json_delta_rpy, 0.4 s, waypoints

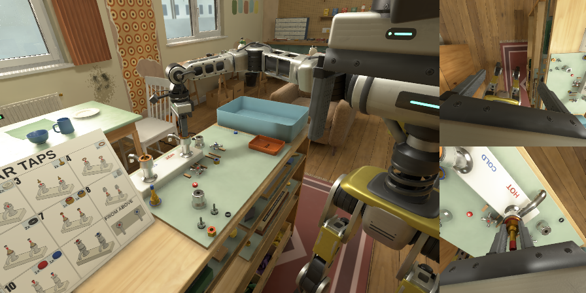R 287 -618 146, 0 0 -100, -26 -97 0, 23. L 404 -1 390, 0 0 -100, 0 -100 0, 110. Base. Camera 649 60 513, -53 -68 -50, -78 63 -4

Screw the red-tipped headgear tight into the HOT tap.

{"right": {"position": {"x": -0.6, "y": 0.0, "z": 0.3}, "rotation": {"roll": 0.0, "pitch": 0.0, "yaw": -49.3}, "grip": 0.00}, "left": {"position": {"x": -0.2, "y": 0.4, "z": 0.2}}, "base": {"forward": 0.4, "left": 0.1, "turn_left": 0.0}}
